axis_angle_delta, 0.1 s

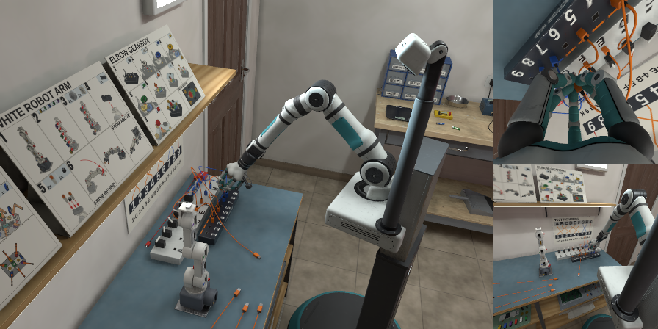R 700 113 139, 47 28 -84, 83 19 53, 16, tips 0 -14 145, 11 -4 143, 13 10 145, -13 11 146, -10 -3 144. Base. Camera -232 1455 1289, 44 -72 -53, -84 -54 5

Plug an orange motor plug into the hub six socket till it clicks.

position: -0.6 0.6 -3.3; rotation: 0.81 -0.37 -0.45 2.4; gripper: 0.1; thumb: 0.0 0.1 -0.1; index: -0.1 0.1 -0.1; middle: -0.7 -0.2 -0.3; ring: 0.8 -0.3 -0.4; little: 0.1 0.1 -0.1
base: 0.0 0.0 0.0
